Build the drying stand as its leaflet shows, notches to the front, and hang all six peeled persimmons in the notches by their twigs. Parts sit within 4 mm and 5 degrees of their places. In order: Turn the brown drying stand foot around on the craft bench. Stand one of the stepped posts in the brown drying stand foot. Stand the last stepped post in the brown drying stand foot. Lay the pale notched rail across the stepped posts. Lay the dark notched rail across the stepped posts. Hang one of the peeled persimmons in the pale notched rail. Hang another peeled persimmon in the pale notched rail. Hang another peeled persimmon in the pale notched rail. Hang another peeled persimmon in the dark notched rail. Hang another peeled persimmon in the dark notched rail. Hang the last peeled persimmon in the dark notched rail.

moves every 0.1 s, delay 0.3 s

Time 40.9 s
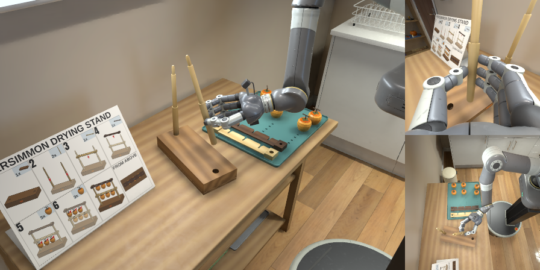C536 R510658479402517492492503600017t500479676i530519678m500519678r470518678e586552514

R507517489500498506500
R503513496
R501505499500499500500
hold
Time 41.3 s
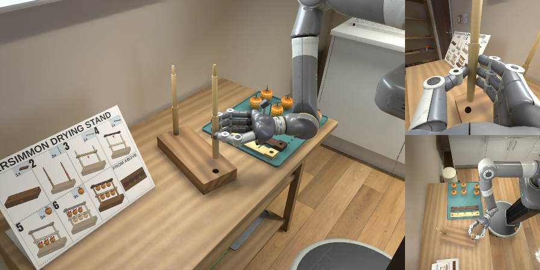C536 R515661467401502486486501599017t500479676i530519678m500519678r470518678e586571517

R501500500
hold
hold
hold
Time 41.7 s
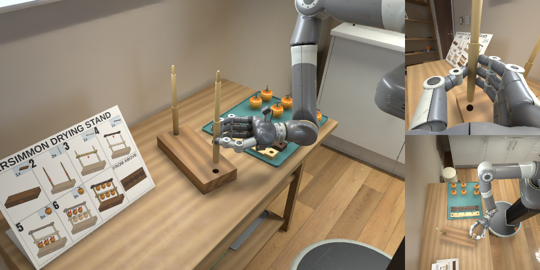C536 R516663467401501485485500599017t500479676i530519678m500519678r470518678e586573517

R500507500
R501514500501500501500
R501516499
R501514500
R501512500
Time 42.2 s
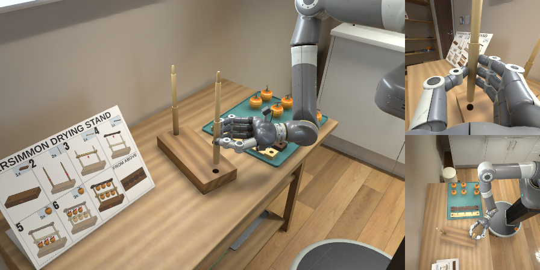C536 R516667467401500485485500599017t500479676i530519678m500519678r470518678e586576517

R500510500
R500506500
hold
hold
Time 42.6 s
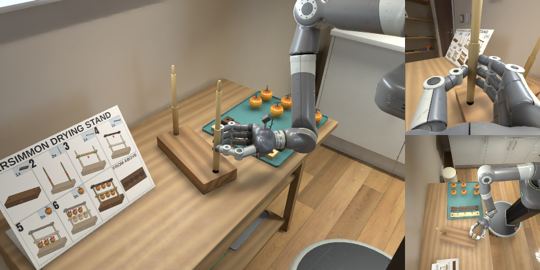C536 R516672466401500485485499599017t500479676i530519678m500519678r470518678e586582516

hold
hold
hold
R500500500
R500501500
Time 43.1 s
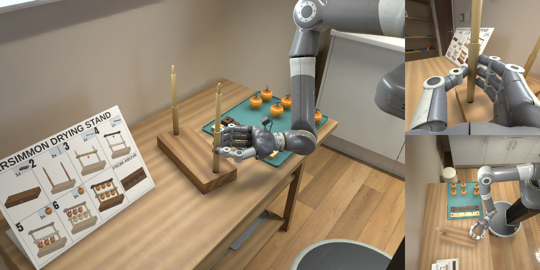C536 R516673467401500485485499599017t500479676i530519678m500519678r470518678e586582516

R500502500e498502497
R500502500
R500502500
hold
R500501501
R500502500
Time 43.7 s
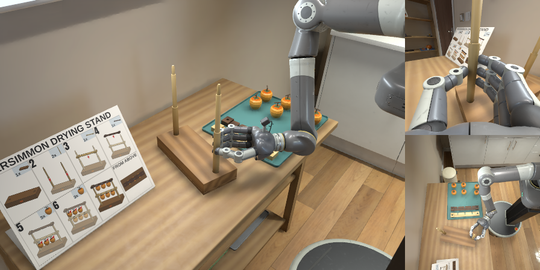C536 R516674467401500485485499599017t500479676i530519678m500519678r470518678e586583515

hold
hold
R500500500
hold
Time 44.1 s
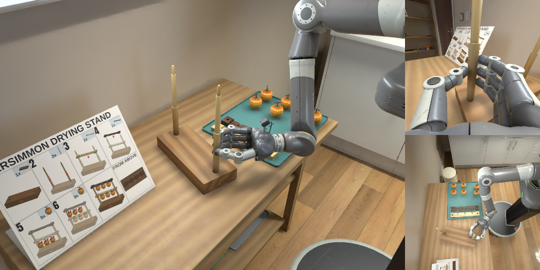C536 R516675467401500485485499599017t500479676i530519678m500519678r470518678e586584515

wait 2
R500504501
R500508501
R501512500
R501513500
R500513500
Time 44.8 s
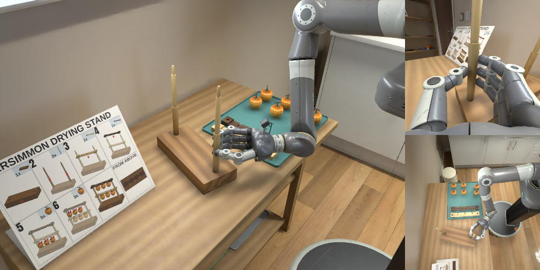C536 R516676467401500485485499599017t500479676i530519678m500519678r470518678e586585515

R500512500
R500509500
R500505500
R500502500e497502496
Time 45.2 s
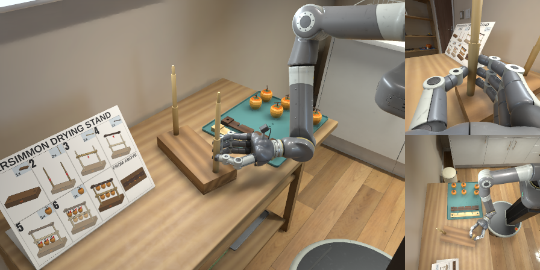C536 R516682467401500485485499599017t500479676i530519678m500519678r470518678e587591514

hold
hold
hold
R500500500
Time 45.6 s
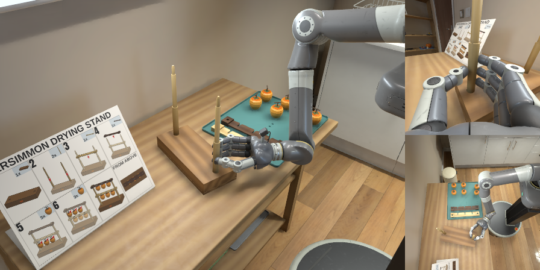C536 R516683467401500485485499599017t500479676i530519678m500519678r470518678e586592513

hold
hold
hold
hold
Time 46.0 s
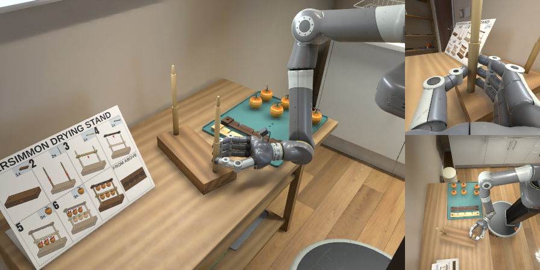C536 R516683467401500485485499599017t500479676i530519678m500519678r470518678e586591513

R500500500
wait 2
Rt500514494r500492497
Rt500507498i500496499m500496499r500496499
Rt500499500i500501500m500501500r500501500
Rt500498500i500502500m500502500r500502500
Rt500498500i500503500m500503500r500503500
Rt500497500i500504500m500504500r500504500
Rt500491500i500509500m500508500r500509500
Rt500491500i500509500m500508500r500509500
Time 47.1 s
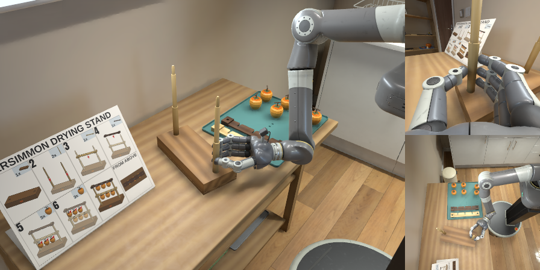C536 R516683467401500485485499599022t500476676i530521678m500521678r470521678e586591513

Ri500506500m500507500
hold
hold
R507499501
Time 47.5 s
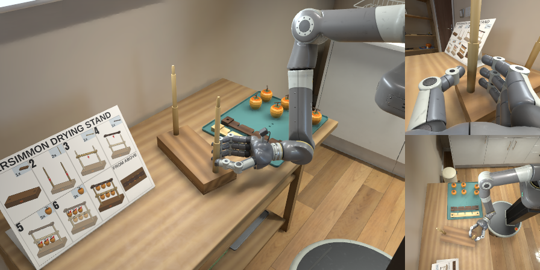C536 R516683467401500485485499599038t500468676i530530678m500529678r470530678e586591513

R518497503
R526491507499500497500t500495500i500505500m500505500r500505500
R529485510497501492500
R521481510496502487500e502456510
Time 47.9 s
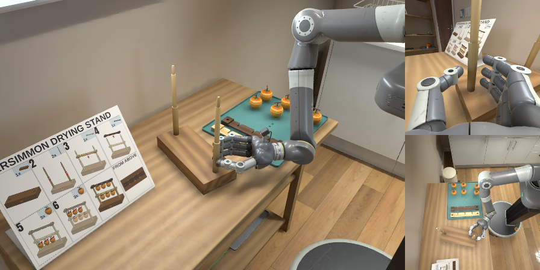C536 R519683467401500485485499599040t500467676i530530678m500531678r470530678e587591515

R509481509495502484500e493445499
R502482509495503483500e492441493
R501483510495503483500e494441489
R503484512495503483500e497440486
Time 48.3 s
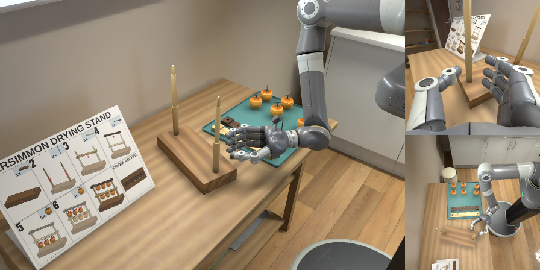C536 R528675472403520488489509599050t500463676i530535679m500535678r470535678e588573519

R504486512495504483500e499442483
R504489513495505483500e501445480
R505491514495505483500e503448478
R506493515496505483500
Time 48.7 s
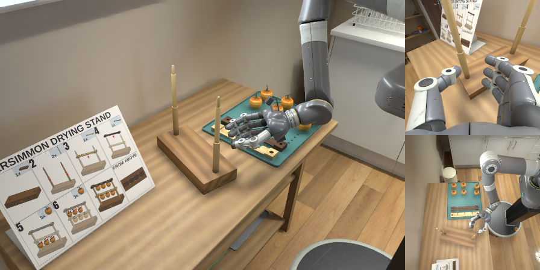C536 R530669477410543491499518598050t500463676i530535679m500535678r470535678e587548513

R506494516496505483500
R506497517496506483500
R507499518496506483500
R507501519496507483500
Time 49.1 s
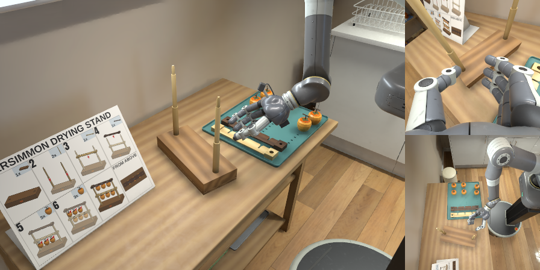C536 R533667484423564494512524596050t500462676i530535678m500535678r470535678e589527505

R507503520497507483500
R507505521497507483500
R507507522497507483500
R508509522498508483500
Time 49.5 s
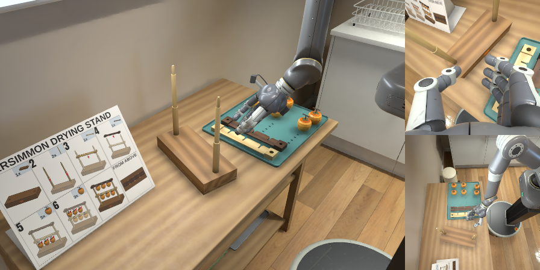C536 R537668493441581497528524593050t500462676i530535678m500535678r470535678e594516499

R508510523498508483500
R507512523498508484500
R508515525498508484500
R507517525499508483500
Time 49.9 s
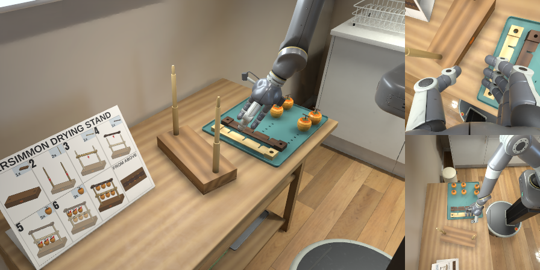C536 R540673503463593499545519587050t500462676i530535678m500535678r470535678e596514500

R506518526499509483500
R505520524500508485500e488523507
R505522523500507486500e486526506
R504523518500506489500e485526503
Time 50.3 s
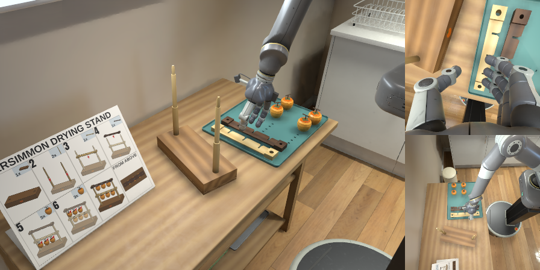C536 R544680514486599500559508580050t500462676i530535678m500535678r470535678e594521504

R501522510501503494500e487523502
R500520504501501497500e489519500
R500518502
R501513501
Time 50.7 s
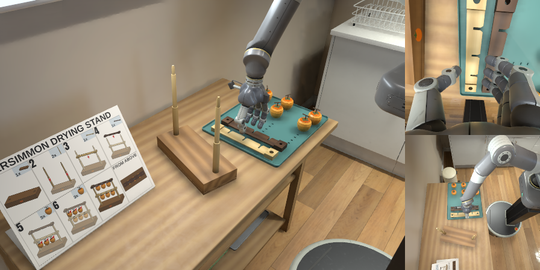C536 R545690520500600500565500576050t500462676i530535678m500535678r470535678e588532507

hold
hold
hold
hold
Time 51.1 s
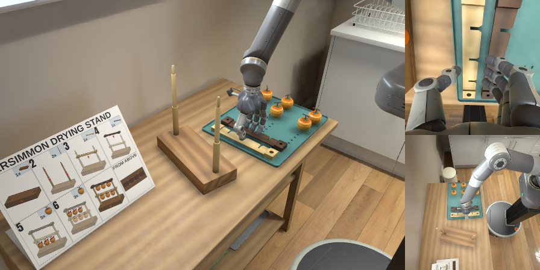C536 R545695521501600501565499576050t500462676i530535678m500535678r470535678e586537507

R500501500
R500507499
R500513499
R500514499
R500512499
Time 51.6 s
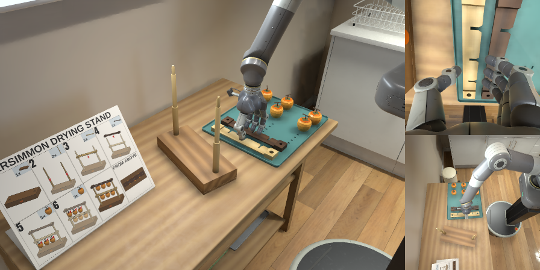C536 R545695521500600501565499576050t500462676i530535678m500535678r470535678e585538507

R500511499
R500509501
R502505503
R505502505
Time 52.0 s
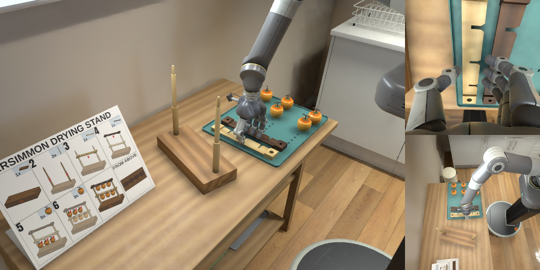C536 R545702520500600501565499576050t500462676i530535678m500535678r470535678e583543507

R507501507i500501500
R506500506
R504500504i500502500
R501501501
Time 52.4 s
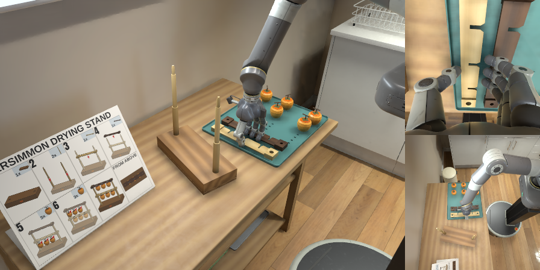C536 R546703521500600501565499576050t500462676i530534678m500535678r470535678e584543508

R499502499t500501500i500502500
R498503498i500502500
R498504497i500503500
R498504498
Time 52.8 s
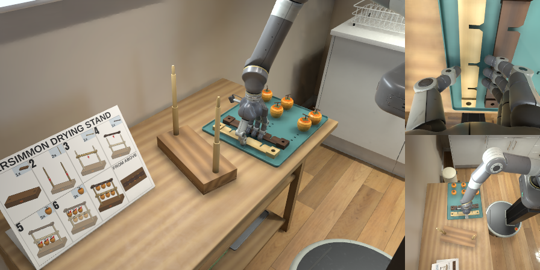C536 R547703523500600501565499576050t500462676i530534678m500535678r470535678e584544509

R499503499
hold
Rt500504500i500498501m500496500r500495500
Rt500505500i500496501
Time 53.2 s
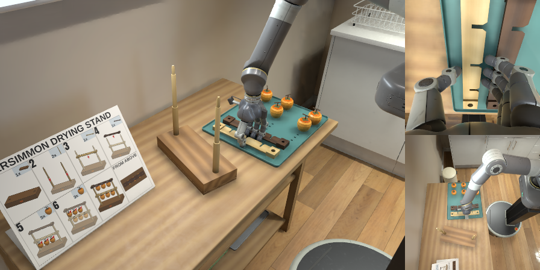C536 R547704522500600501565499576049t500463676i530535678m500535678r470535678e583545508

Rm500495500r500495500
R500502501500501500500t500505500i500494500m500496500r500494500
Rt500506500i500494500m500496501
Rt500501500i500494500m500495501r500494500
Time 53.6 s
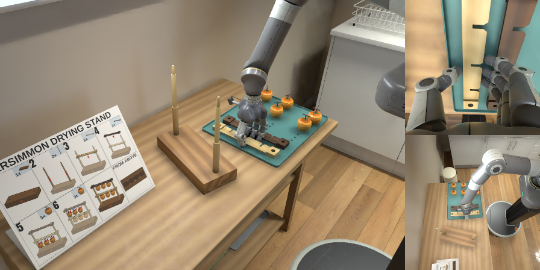C536 R547704522500600501565500576044t500465676i530532678m500531678r470532678e584545508

R500503500i500499500m500501500r500494500
Rt500505499i500498499m500498499r500498499
Rt500510497i500496498m500497498r500497498
Rt500514496i500494498m500494498r500494498
Rt500514496i500493498m500494498
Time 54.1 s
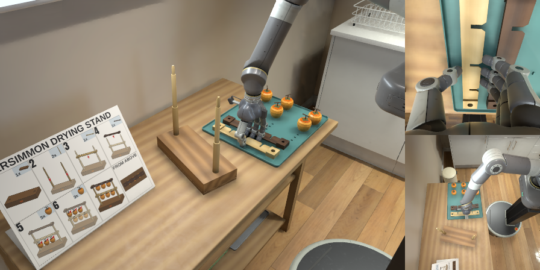C536 R547704522500600501565499576042t500464677i530529679m500529679r470529679e584545509

R501500501
R500490500t500513497m500494499
R499477499
R495462498
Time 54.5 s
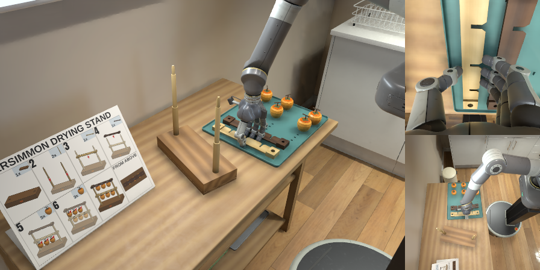C536 R547704522500600500566500576040t500466676i530528678m500529678r470529678e584545509

R491453497500501500500e513464494
R486450495500502500500e513465492
R483451493500503499500
R481451492500503499500
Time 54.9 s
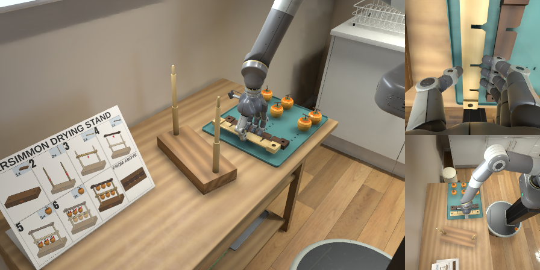C536 R545690521500600501566499575040t500466676i530528678m500529678r470529678e587532506

R479451491499503500500
R479452490499503500500
R479452491500503500500
R477453489500503500500e508480486
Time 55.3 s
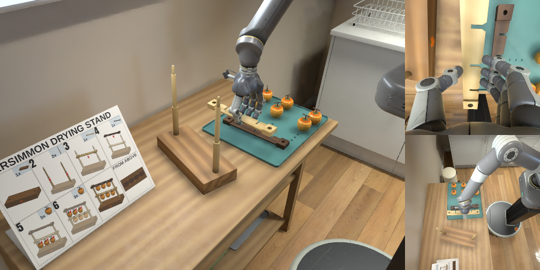C536 R538670518500600501569499572040t500466676i530528678m500529678r470529678e592518500

R476454487499503499500e507484488
R476455487499503499500
R475456486500503500500
R474458483500504500500
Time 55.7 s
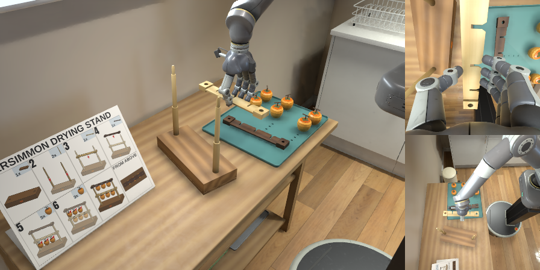C536 R528649513500600501572500569040t500466676i530528678m500529678r470529678e595509493

R472460481500505500500
R469463479500505500500
R468466477500504500500
R468472474500504500500
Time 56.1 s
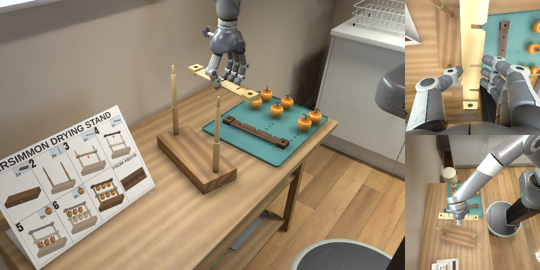C536 R517630506500600501576500565040t500466676i530528678m500529678r470529678e595504485

R470479474500505500500e486509489
R476492480500504500500
R484504487500502500500
R492510493
